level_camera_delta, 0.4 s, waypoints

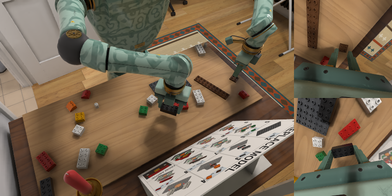R 86 623 390, -1 100 0, 93 0 -36, 62. L 391 628 574, 0 100 -1, 64 0 77, 29. Base. Camera 1470, 0 82 57, 100 0 0

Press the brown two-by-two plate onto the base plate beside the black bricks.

R517481560501450500490 L500500500 B500500500
